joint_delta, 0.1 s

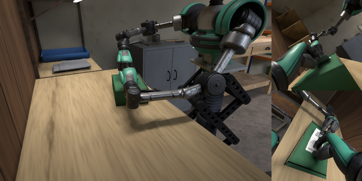R joints 83 30 -85 86 102 -56 -40, 507 18 930, 1 3 -100, 5 100 3, 12, tips 15 33 124, 23 60 125, 6 60 125, -10 40 66, -21 39 59. L joints 36 16 -5 62 115 -96 -85, 510 105 948, -7 -88 -47, 0 47 -88, 0, tips 14 -40 123, 23 -50 125, 4 -50 125, -10 -43 55, -22 -42 50. Torso joints 276. Base. Camera 643 912 1241, -18 -90 -40, -98 20 -1

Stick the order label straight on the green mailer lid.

R489497497492501507489500t500500500i500500500m500501501r499500500l500500500 L507500499491500498499500t499488496i498508497m501507496r500501500l500500500 B500500500
